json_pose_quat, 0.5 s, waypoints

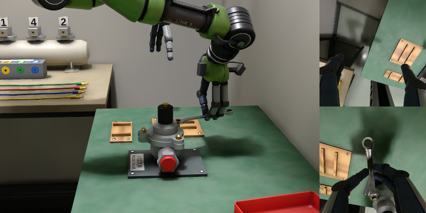R 556 -14 97, -7 -3 -100, 38 -92 0, 7, tips 0 -16 145, 12 8 145, -12 8 145. L 459 325 192, 0 -1 -100, 26 -97 1, 126, tips 0 75 145, 12 -73 147, -12 -74 147. Base. Camera 366 -1021 457, 6 95 -32, 100 -6 0
{"right": {"position": [0.556, -0.014, 0.097], "rotation": [0.006, 0.980, 0.194, -0.036], "gripper": 0.007, "thumb": [0.000, -0.016, 0.145], "index": [0.012, 0.008, 0.145], "middle": [-0.012, 0.008, 0.145]}, "left": {"position": [0.459, 0.325, 0.192], "rotation": [0.003, 0.991, 0.132, -0.001], "gripper": 0.126, "thumb": [0.000, 0.075, 0.145], "index": [0.012, -0.073, 0.147], "middle": [-0.012, -0.074, 0.147]}, "base": [0.000, 0.000, 0.000]}

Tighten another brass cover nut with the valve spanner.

{"right": {"position": [0.548, -0.018, 0.097], "gripper": 0.000, "thumb": [0.000, 0.007, 0.135], "index": [0.012, -0.010, 0.135], "middle": [-0.012, -0.012, 0.133]}, "left": {"position": [0.458, 0.324, 0.192], "index": [0.012, -0.074, 0.147], "middle": [-0.012, -0.073, 0.147]}}
